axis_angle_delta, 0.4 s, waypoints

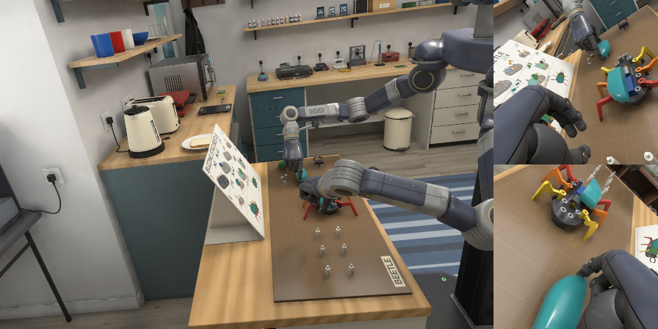R 552 -203 857, 0 -3 -100, -1 100 -3, 60, tips 15 -4 125, 15 96 126, 6 45 63, -10 42 56, -22 42 51. L 529 177 941, 9 -24 -97, -33 91 -26, 16, tips 15 -31 124, 23 -62 125, 6 -62 125, -10 -40 66, -21 -39 60. Base. Camera 643 1006 1480, 8 -90 -42, -99 -4 -12

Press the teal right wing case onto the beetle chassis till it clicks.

right position: -0.5 1.0 3.4; gripper: 4.5; thumb: 0.1 3.4 0.1; index: 0.2 -3.3 0.0; middle: 0.0 0.0 0.0; ring: -0.1 0.1 -0.1; little: 0.1 -0.1 0.1
left position: 0.0 0.0 0.0; rotation: 0.50 -0.51 0.70 0.5; gripper: 1.7; thumb: 0.0 0.0 -0.1; index: 0.0 0.0 0.0; middle: 0.0 -0.1 0.1; ring: 0.0 0.0 0.0; little: 0.1 0.0 0.0
base: 0.0 0.0 0.0
